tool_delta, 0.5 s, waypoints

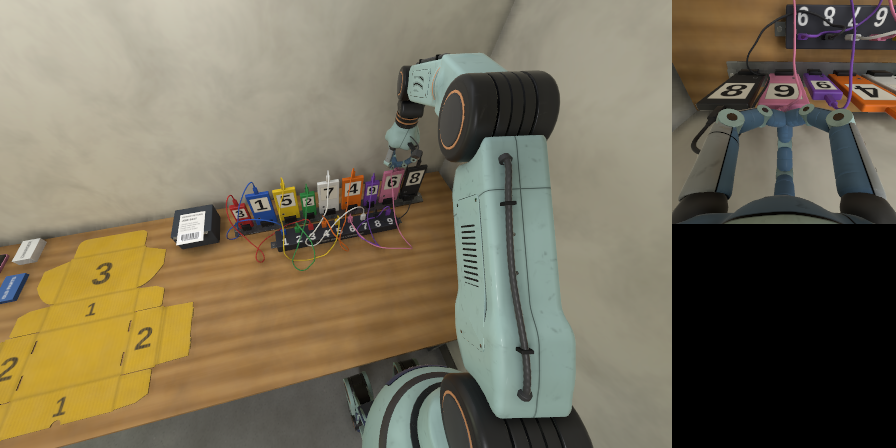R 188 550 616, 0 100 0, -96 0 28, 0, tips 0 -5 135, 6 5 135, -6 5 136. Base. Camera 1509, 0 82 58, 100 0 0

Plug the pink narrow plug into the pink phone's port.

R495497487502492540507t500490498i507502497m493502496 B500500500
